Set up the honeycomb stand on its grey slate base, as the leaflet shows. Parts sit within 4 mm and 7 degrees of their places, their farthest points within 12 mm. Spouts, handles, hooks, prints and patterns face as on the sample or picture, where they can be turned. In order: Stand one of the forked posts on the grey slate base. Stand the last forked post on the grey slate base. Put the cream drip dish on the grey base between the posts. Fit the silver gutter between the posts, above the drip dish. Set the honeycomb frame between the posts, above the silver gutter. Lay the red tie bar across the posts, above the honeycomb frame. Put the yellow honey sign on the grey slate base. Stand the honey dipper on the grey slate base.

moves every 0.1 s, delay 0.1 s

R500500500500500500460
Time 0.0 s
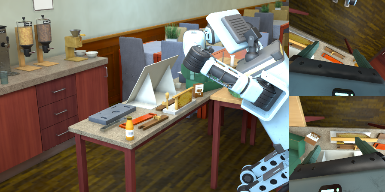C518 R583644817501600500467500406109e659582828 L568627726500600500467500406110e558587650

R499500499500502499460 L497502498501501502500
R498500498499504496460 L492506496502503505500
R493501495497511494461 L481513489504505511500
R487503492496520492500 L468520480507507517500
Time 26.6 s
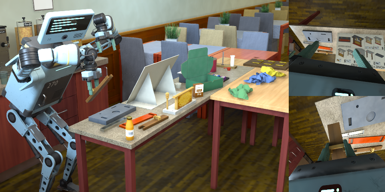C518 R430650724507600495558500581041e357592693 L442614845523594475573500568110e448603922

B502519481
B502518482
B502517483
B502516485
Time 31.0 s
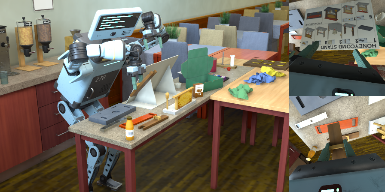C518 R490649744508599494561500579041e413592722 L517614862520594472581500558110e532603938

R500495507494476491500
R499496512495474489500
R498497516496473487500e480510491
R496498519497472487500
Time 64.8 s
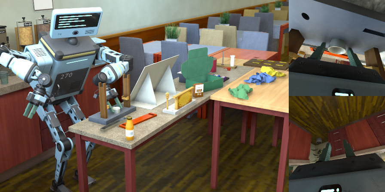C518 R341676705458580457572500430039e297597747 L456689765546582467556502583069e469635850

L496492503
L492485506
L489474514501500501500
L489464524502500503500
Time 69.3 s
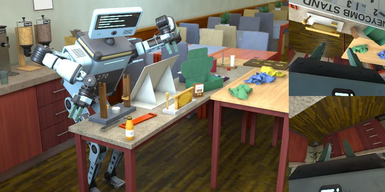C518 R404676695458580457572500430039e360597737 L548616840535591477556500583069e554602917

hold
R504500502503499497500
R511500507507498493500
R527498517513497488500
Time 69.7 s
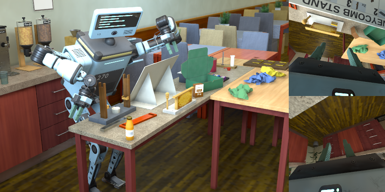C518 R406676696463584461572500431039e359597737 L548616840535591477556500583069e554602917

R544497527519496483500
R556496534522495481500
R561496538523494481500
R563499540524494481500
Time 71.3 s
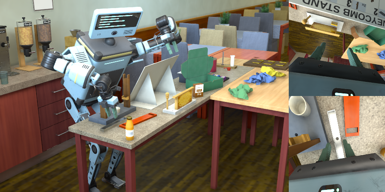C518 R454688728516596523582501442039e376605730 L548616840535591477556500583069e554602917

R506528506
R505524506
R503516504500500500486
R501507502
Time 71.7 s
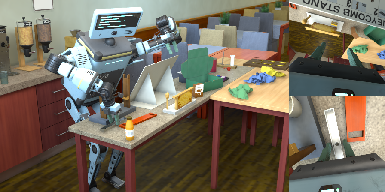C518 R456699731515596523581501442037e381608728 L548616840535591477556500583069e554602917

hold
R500500500
R500499500
R500495500
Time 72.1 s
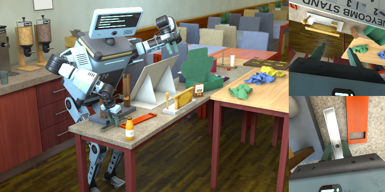C518 R456699731515596523581501442028e381608728 L548616840535591477556500583069e554602917

R500490500
R500482500
R500476500
R500479500
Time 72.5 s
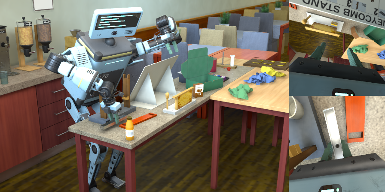C518 R456691731515596523581501442028e379605729 L548616840535591477556500583069e554602917

R500486500
R500493500
hold
hold
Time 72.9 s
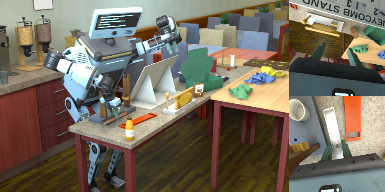C518 R456689731515596523581501442028e378604730 L548616840535591477556500583069e554602917

R502492501501500499500
R507483502503500498500
R521472507507500495500
R535465514511500492500
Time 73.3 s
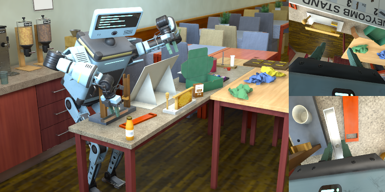C518 R462680733520593530581501442028e379603730 L548616840535591477556500583069e554602917

R544461521512500491500
R545460525512500492500
R540464527510499493500
R533470527507499494500
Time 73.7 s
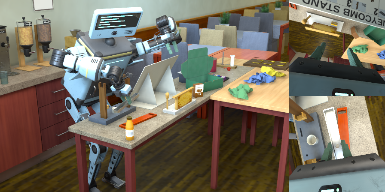C518 R479665742529585544582502442028e389601730 L548616840535591477556500583069e554602917

R518483525503499497500e509497501
R501495522500499499500
R481505523498499501500
R466509525497499502500
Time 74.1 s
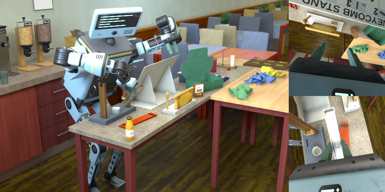C518 R479663754530584545583501444028e388599731 L549616840535591477556500583069e554602917

R464507523
R469503519
R478501514
R486500509500500500500
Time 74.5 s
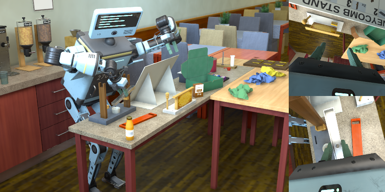C518 R467664761529585544583500444028e377598732 L548616840535591477556500583069e554602917

R493500504
hold
R500500500
hold
R499500501
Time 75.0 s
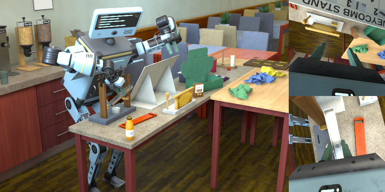C518 R466664762529585544583500444028e375598732 L548616840535591477556500583069e554602917

R495500504
R490500508
R485502510499500501500
R482505511496500503500
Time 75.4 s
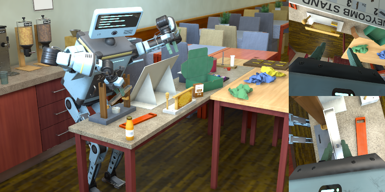C518 R463665765529585544583500444028e371598733 L548616840535591477556500583069e554602917

R485512509490500507500
R490517507486500510500e519480504
R494515504487500509500e523480505
R496510502490500507500e519485504
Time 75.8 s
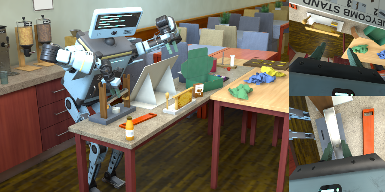C518 R457670768520593530583501444028e377591735 L548616840535591477556500583069e554602917

R498504500
hold
R500500500500500500500
hold
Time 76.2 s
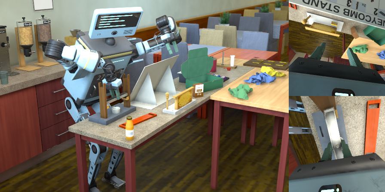C518 R456672768515596524583501444028e379590735 L548616840535591477556500583069e554602917

hold
hold
R500500500
R500501500
R500503500
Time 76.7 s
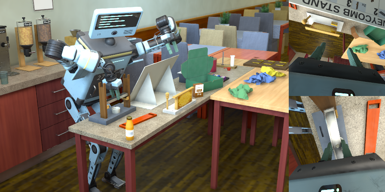C518 R456672769515596524583501444028e380590735 L548616840535591477556500583069e554602917

R500504500
R500504500
R500504500
R500505500
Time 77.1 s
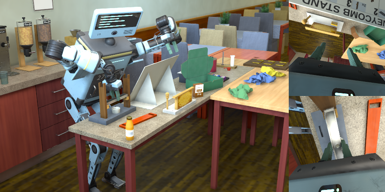C518 R456674769515596524583501444028e380590735 L548616840535591477556500583069e554602917

R500505500
R500504500
R500504500
hold
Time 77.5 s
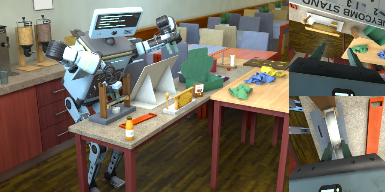C518 R456676769515596523583501444028e381591734 L548616840535591477556500583069e554602917

R500500500
hold
hold
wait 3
R500500500500500500510 L500500500500500500476
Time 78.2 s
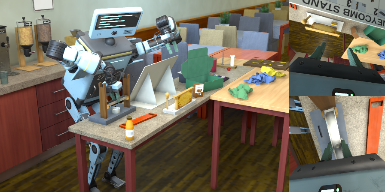C518 R456676769515596523583501444028e381591734 L548616840535591477556500583069e554602917

hold
hold
hold
hold
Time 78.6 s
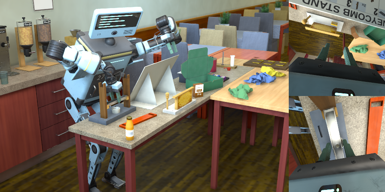C518 R456676769515596523583501444038e381591734 L548616840535591477556500583045e554602917

R500494499
R499486499
R498470497
R496455493
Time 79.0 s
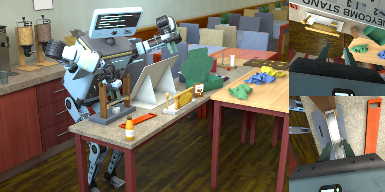C518 R456670768515596523582501443038e378589736 L548616840535591477556500583045e554602917

R492447485500499500500
R488445477
R486447468498500501500e476499507
R485451462496500503500e484497507
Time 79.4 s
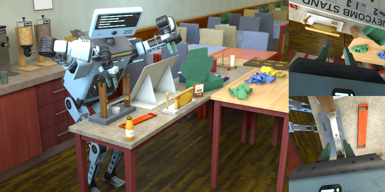C518 R451643756515597522583500444038e366586739 L548616840535591477556500583045e554602917

R483462456493500505500e490496506
R480475452490500507500
R475491450489500507500
R470504450489500507500
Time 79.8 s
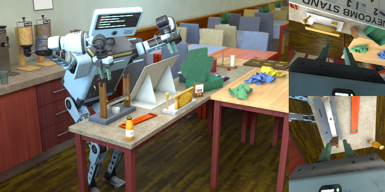C518 R443634739507599511583500444038e362586742 L549616840535591477556500583045e554602917

R473509460491500507500
R482507474493501505500
R491504486495501503500
hold
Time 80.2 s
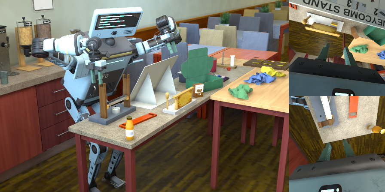C518 R434637726501600501583500444038e358588742 L548616840535591477556500583045e554602917

hold
R500501500
hold
R500501500
R500501500
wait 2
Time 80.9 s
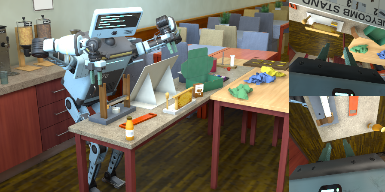C518 R434637726500600500583500444038e358588742 L548616840535591477556500583045e554602917

L502500497501500502500
L503499494503499505500
L504500490505495508500
L504500488507489511500
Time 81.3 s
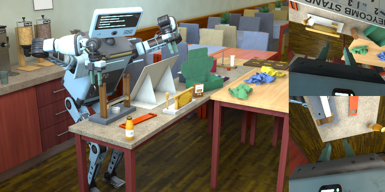C518 R434637726500600500583500444038e358588742 L550616837529594481553500585045e555601913

L504501485507482513500e498485475
L504501482506476515500e496483474
L504500481504473515500e497489473
L504500480503472515500e498494473
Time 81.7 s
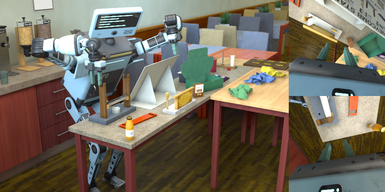C518 R434637726500600500583500444038e358588742 L551616829508600498517500598045e554596901

L503500479501472515500
L503500477500473515500
L503501477498473515500
L503500476496473515500
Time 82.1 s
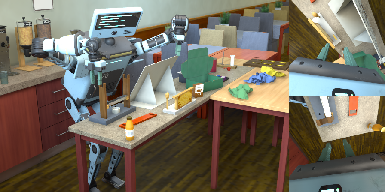C518 R434637726500600500583500444038e358588742 L552616819485599496476500597045e553596891

L504498476494473515500
L505498475493473514500
L506497475491473514500
L507496475490475514500
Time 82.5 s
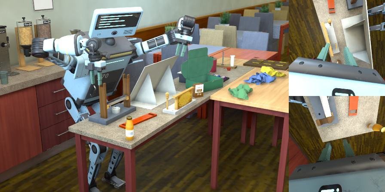C518 R434637726500600500583500444038e358588742 L554615809470593479443501582045e554599888

L508495478488480513500
L507494481488486512500e503508508
L506494486490492510500
R500500500 L504495491492497507500
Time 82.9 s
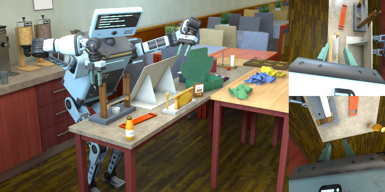C518 R434637726500600500583500444038e358588742 L557613801461582457426500568045e555602890

hold
L501500499
hold
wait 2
L499500500e498493504
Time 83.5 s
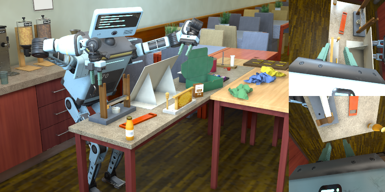C518 R434637726500600500583500444038e358588742 L558612800459579454426501567045e555603890

Le496485506
L500499500e495484506
Le495485504
Le494484505
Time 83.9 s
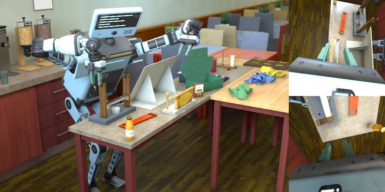C518 R434637726500600500583500444038e358588742 L557612800459579454426501567045e554597892

Le494484503
Le493483503
Re500503498 Le492483503
L500499501e492483502
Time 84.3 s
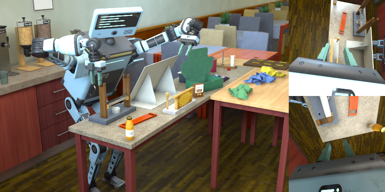C518 R434637726500600500583500444038e358588741 L557612800459579454426500567045e551589894

Le492485501
L500499500499500500500e491484500
Le490483499
L500500500e490484498
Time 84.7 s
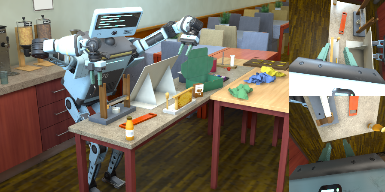C518 R434637726500600500583500444038e358589741 L557612800459579454426501567045e547583894

Le491486497
hold
hold
hold
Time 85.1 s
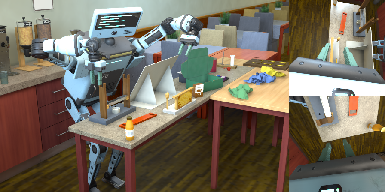C518 R434637726500600500583500444038e358589741 L557612800459579454426501567045e544579893

L501506500500499501500
L501513499499498501500
L501526498498497502500e513520511
L501538497497495502500e520532515
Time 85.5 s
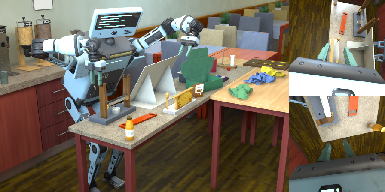C518 R434637726500600500583500444038e358589741 L558618799459577452424501566045e547583895

L502549497497495503500e521539515
L502553497497495503500e519542513
L502556497498495502500e515539510
L501555497498496501500e510531508
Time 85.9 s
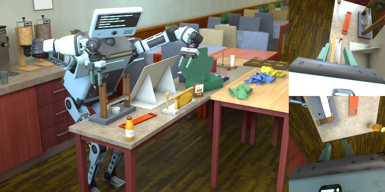C518 R434637726500600500583500444038e358589741 L559641798460574446420500559045e555600901

L501551498498497501500e507524504
L501545499498498501500e505519501
L500533500
L500520500499499501500
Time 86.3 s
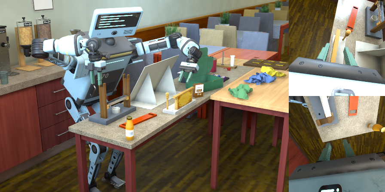C518 R434637726500600500583500444038e358589741 L559660797460572443418500557045e557609902

L500508500
hold
hold
hold
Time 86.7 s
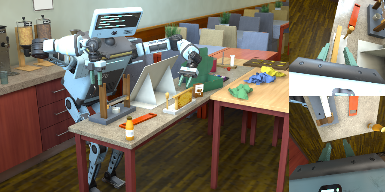C518 R434637726500600500583500444038e358589741 L559662797460571442417500556045e558610902

hold
Le499495499
Le498489496
Le496483495
Le495481494
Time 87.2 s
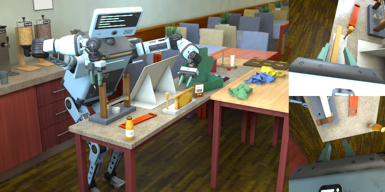C518 R434637726500600500583500444038e358589741 L559662797460571442417500557045e557606901

Le495483494
Le495484493
Le495485492
L501499500
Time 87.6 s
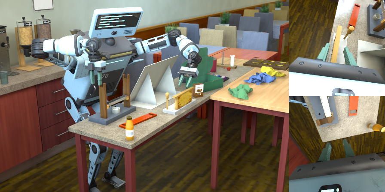C518 R434637726500600500583500444038e358589741 L559662797460571442417500556045e555599898

Le498494496
hold
hold
hold
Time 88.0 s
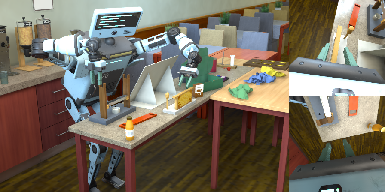C518 R434637726500600500583500444038e358589741 L559662797460571442417500556045e554597897

L499501500
L498506500500500499500e502505501
L497513499e504512503
L498519499500499500500e506518503
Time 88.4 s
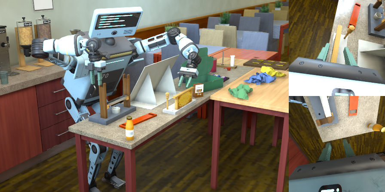C518 R434637726500600500583500444038e358589741 L558664797461571442418501557045e555599897

L499522500e506519502
L499519500e504514500
L499513500500500500464e503511500
L500506500e502507500
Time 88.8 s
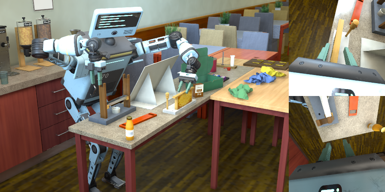C518 R434637726500600500583500444038e358589741 L558673797461571442417500556037e557606898

Le501503500
hold
hold
hold
